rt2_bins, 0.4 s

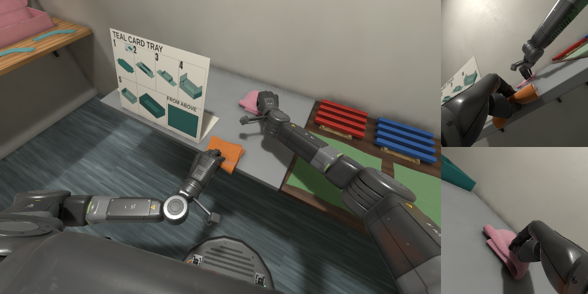R 701 6 824, 57 14 -81, 79 20 58, 0, tips 11 51 121, 19 48 124, 4 54 126, -12 48 122, -27 49 109. L 396 103 820, 74 -21 -64, -62 16 -77, 4, tips 15 -35 125, 21 -54 127, 3 -54 127, -13 -49 122, -28 -49 110. Base. Head 14 52. Camera 89 19 1357, 55 15 -82, 24 -97 -1

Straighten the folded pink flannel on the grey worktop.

0 109 120 128 128 130 128 255 128 128 128 128 128 128 128 128 128 128 128 128 128 128 128 128 128 128 128 128 128 255 128 128 128 128 128 128 128 128 128 128 128 128 128 128 128 128 128 128 128 128
